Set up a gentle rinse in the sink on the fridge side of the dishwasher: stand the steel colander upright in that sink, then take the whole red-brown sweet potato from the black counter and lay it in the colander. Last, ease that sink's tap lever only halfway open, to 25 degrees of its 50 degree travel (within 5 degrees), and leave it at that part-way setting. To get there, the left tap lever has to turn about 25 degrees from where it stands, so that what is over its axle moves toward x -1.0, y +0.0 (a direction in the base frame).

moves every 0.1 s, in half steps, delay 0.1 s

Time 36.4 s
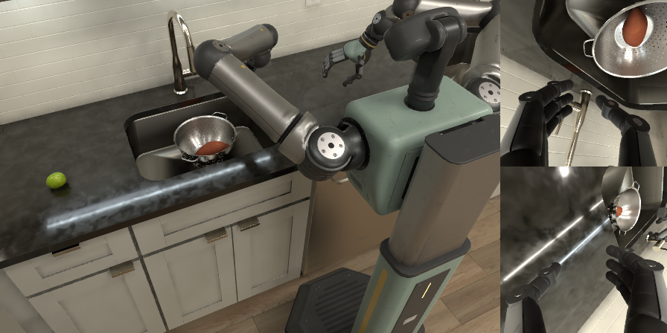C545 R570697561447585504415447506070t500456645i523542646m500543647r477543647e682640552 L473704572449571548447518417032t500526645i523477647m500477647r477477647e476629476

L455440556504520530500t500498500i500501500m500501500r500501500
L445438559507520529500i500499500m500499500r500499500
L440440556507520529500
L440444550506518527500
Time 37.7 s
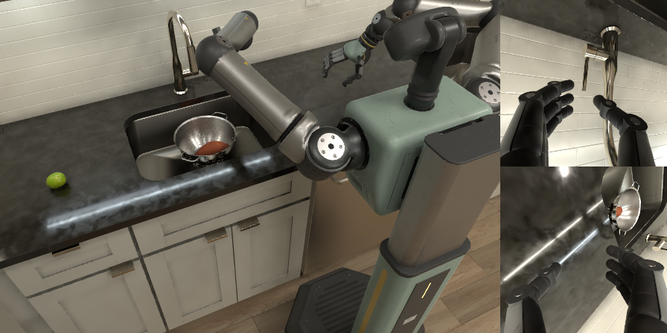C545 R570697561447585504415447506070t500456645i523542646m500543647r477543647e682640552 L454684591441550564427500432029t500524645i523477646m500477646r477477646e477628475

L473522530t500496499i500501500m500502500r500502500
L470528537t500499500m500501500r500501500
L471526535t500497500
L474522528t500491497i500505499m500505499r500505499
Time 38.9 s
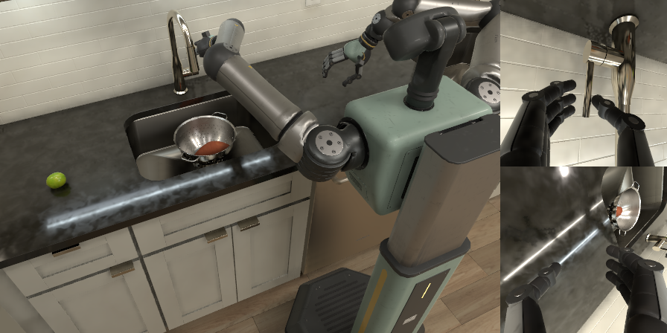C545 R570697561447585504415447506070t500456645i523542646m500543647r477543647e682640552 L443694605441550564427500432024t500522645i523480647m500480646r477480647e480638485

hold
L499498497
hold
L500498496
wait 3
Lt500496500i500504500m500502501r500504500
Lt500495500i500505500m500504501r500506500
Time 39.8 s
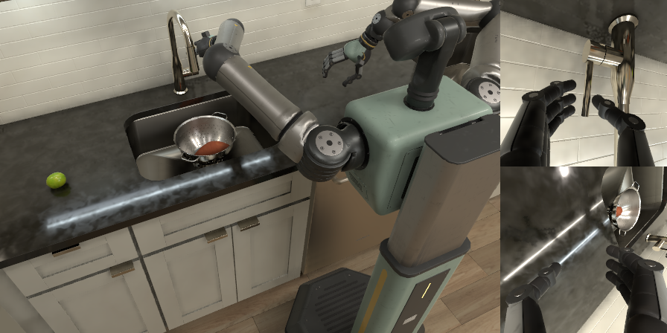C545 R570697561447585504415447506070t500456645i523542646m500543647r477543647e682640552 L443694604441550564427500432024t500522645i523480647m500480646r477480647e480638485

Lt500495500i500505500m500504500
Lt500495500i500506500m500506500r500506500
Lt500500499i500506500m500506500r500506500
L501498498t500501500i500506500m500505500r500506500
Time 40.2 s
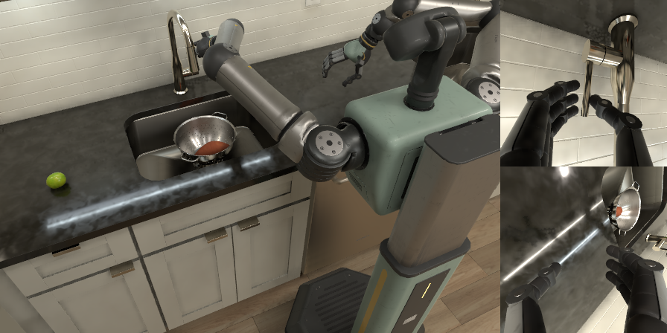C545 R570697561447585504415447506070t500456645i523542646m500543647r477543647e682640552 L443694604441550563427500432015t500518645i523486647m500485647r477487647e480638485

Lt500501500i500506500m500506500r500506500
Li500506500m500506500r500506500
Li500506500m500506500r500505500
Lt500498499i500501499m500501499r500501499
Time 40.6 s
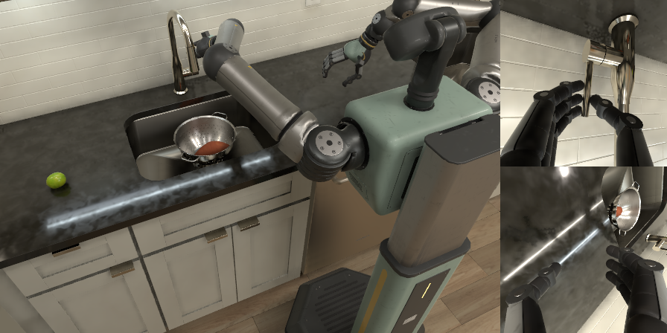C545 R570697561447585504415447506070t500456645i523542646m500543647r477543647e682640552 L443694604441550564427500432009t500519645i523493647m500492647r477494647e480638485

Lt500493498i500502498m500502498r500502498
Lt500489496i500503497m500504497r500503497
Lt500493498i500502499m500503499r500502499
Lt500494498m500504499
Lt500493497i500503499m500505498r500501500
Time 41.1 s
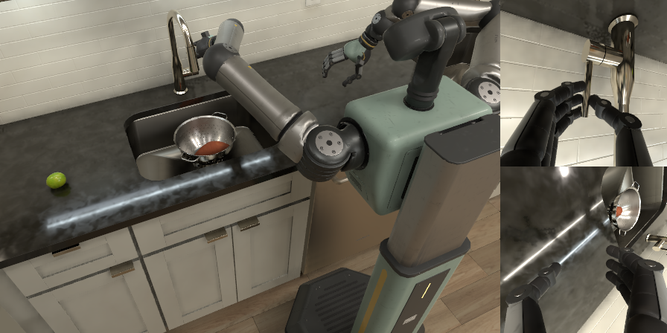C545 R570697561447585504415447506070t500456645i523542646m500543647r477543647e682640552 L442694604441550564427500432007t500516644i523494646m500492647r477497645e480638485

hold
Lt500492497i500504499m500506498r500502500
L504498495504500502500
L507500490509500504500t500491497m500506498e486512492
L508500486515500507500t500490496i500504498m500507497r500502499e477518483
L509502484516500507500t500489496i500505498e477520483
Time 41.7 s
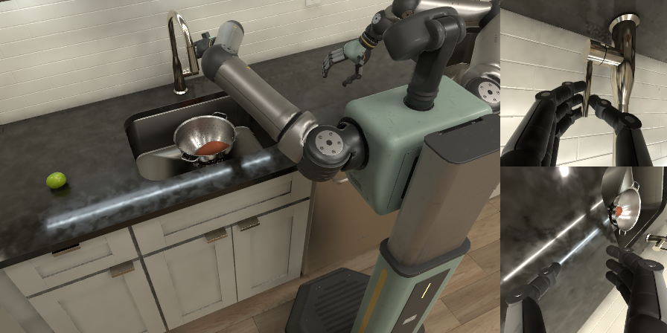C545 R570697561447585504415447506070t500456645i523542646m500543647r477543647e682640552 L443694604440546566427502432007t500516645i523495646m500492647r477499645e476639482

L509502484516500507500e481518485
L509502484516500507500t500488495m500508496r500502499
L509502484516500507500
L509504484516500507500
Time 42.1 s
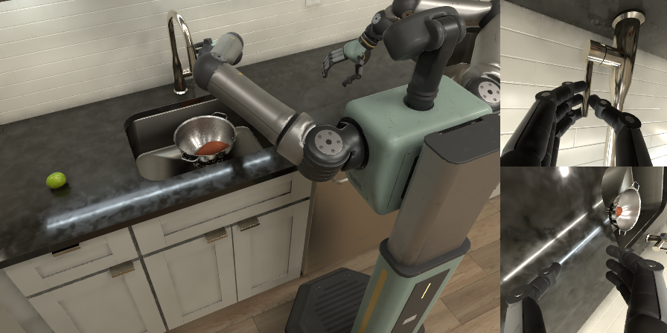C545 R570697561447585504415447506070t500456645i523542646m500543647r477543647e682640552 L444695601438535570427506432006t500516645i523495646m500492647r477500644e473641479

L509504484516502509500e485520489
L510504483516502509500e483524488
L511504485516500507500e488522488
L509504484516500507500e492518499
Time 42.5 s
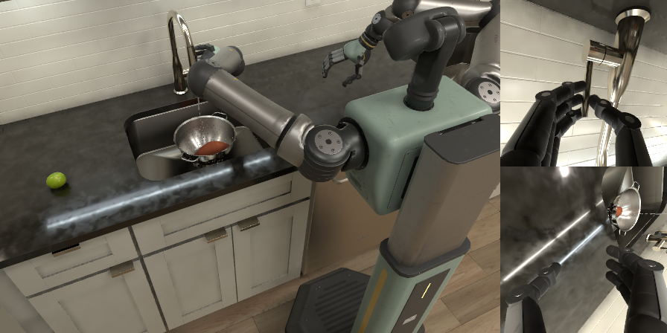C545 R570697561447585504415447506070t500456645i523542646m500543647r477543647e682640552 L445696599437523574426509433006t500516644i523495646m500492647r477501644e470644475

L508504486515500507500e496514500
L508504486513500506500e496516500
L507502490509500504500e497514501
Le501506503
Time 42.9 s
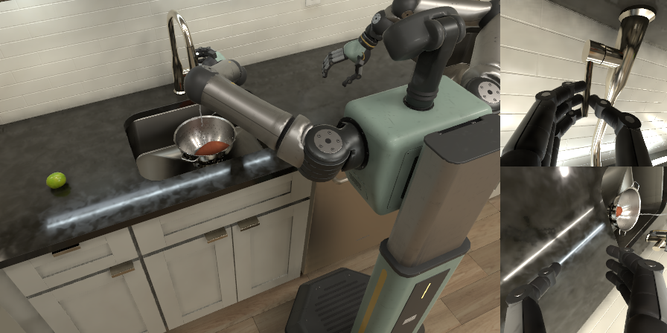C545 R570697561447585504415447506070t500456645i523542646m500543647r477543647e682640552 L446697597435511576426514434006t500516644i523495646m500492647r477501644e467648474

hold
hold
hold
L504498495
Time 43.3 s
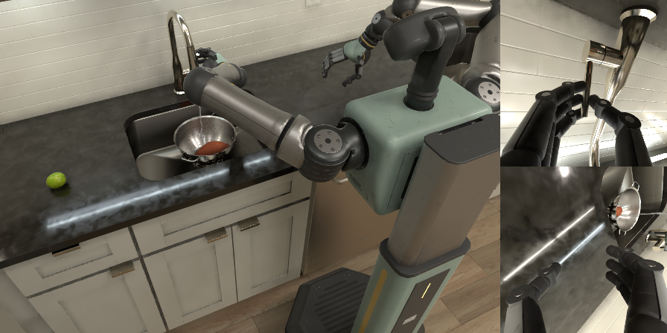C545 R570697561447585504415447506070t500456645i523542646m500543647r477543647e682640552 L446697596435510576426514435006t500516644i523495646m500492647r477501644e467648474

hold
Lt500493497i500504498m500505498
Lt500499500i500501500m500501500
Lt500501500i500499500m500499500r500499500
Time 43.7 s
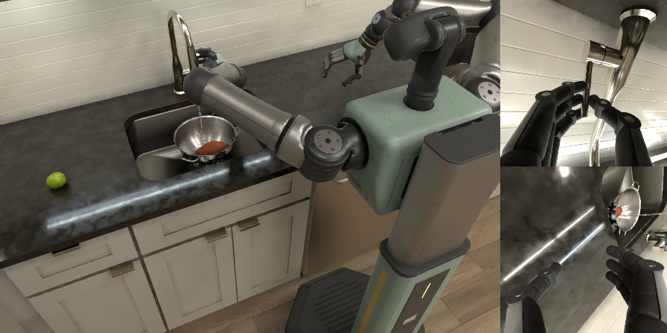C545 R570697561447585504415447506070t500456645i523542646m500543647r477543647e682640552 L446697596435510576426514435006t500516644i523495646m500492647r477501644e467648474

hold
Lt500500499i500499500m500499500r500498500
Lt500501500i500498500m500499500r500498500
Lt500504499i500495500m500496499r500495500
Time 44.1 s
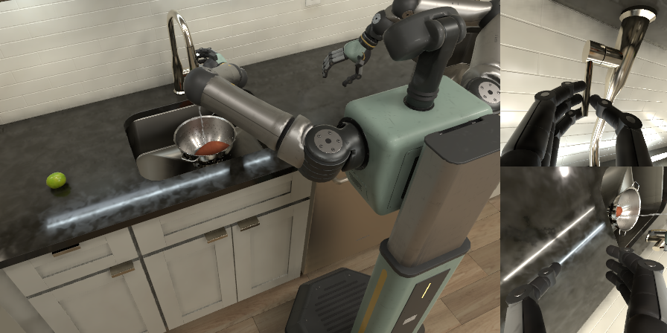C545 R570697561447585504415447506070t500456645i523542646m500543647r477543647e682640552 L446697596435510576426514435010t500518645i523494646m500490647r477500644e467648474

Lt500508500i500489501m500491500r500488502
Li500489501r500484503
Lt500504500i500491500
L501498498t500500501i500495500m500497500r500491501
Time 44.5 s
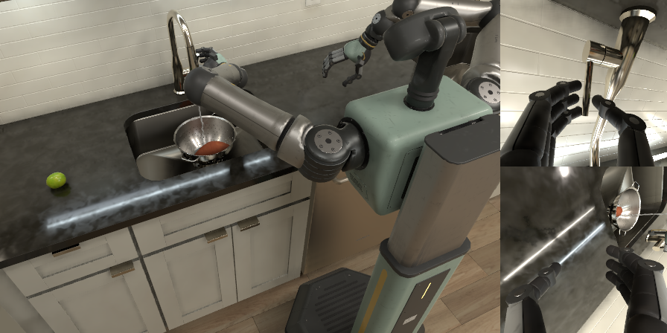C545 R570697561447585504415447506070t500456645i523542646m500543647r477543647e682640552 L446697596435510576426514435022t500523645i523486647m500484647r477490645e467648474

Lt500498500
L509496489t500501500i500495500m500495500r500494500
L527492468t500504500i500493500m500494500r500493500e485512480
L544486450t500502500i500496500m500496500r500496500e478512466
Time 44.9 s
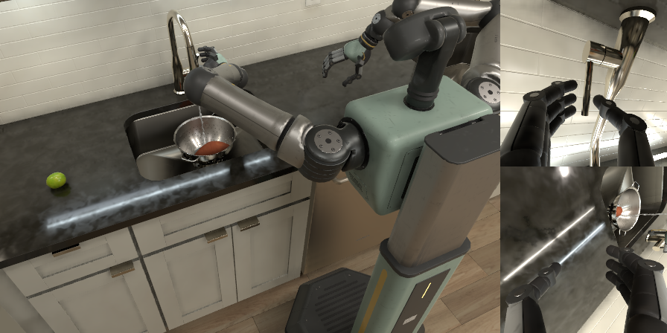C545 R570697561447585504415447506070t500456645i523542646m500543647r477543647e682640552 L447697596436510576426514435026t500524645i523481646m500481647r477481646e467648473

L561480438t500504500i500495500m500495500r500495500e480506462
L573472434t500507500i500493500m500493500r500493500e482510468
L580466439t500510500i500490500m500490500r500490500
L581466447t500510500i500490500m500490500r500489500
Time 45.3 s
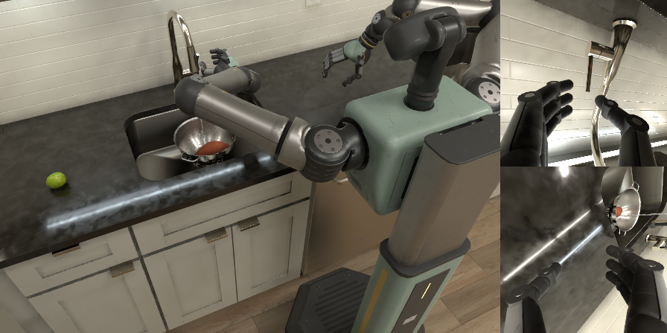C545 R570697561447585504415447506070t500456645i523542646m500543647r477543647e682640552 L460693583436510576425514435036t500528645i523474647m500474647r477475647e462650465

L574466452
L564468456t500504500i500496500
L549474465
L534482474
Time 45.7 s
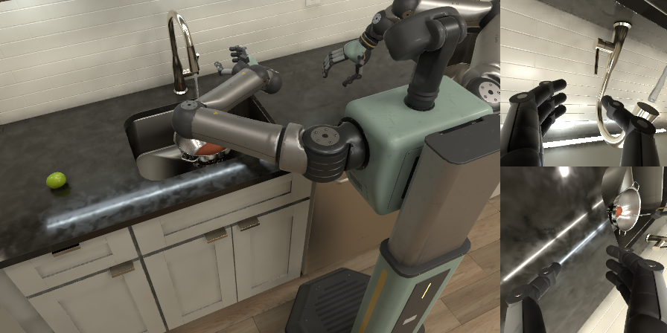C545 R570697561447585504415447506070t500456645i523542646m500543647r477543647e682640552 L476686573436511576425514435054t500537645i523465647m500465647r477465647e459668460

L519488487
L509494495
hold
hold
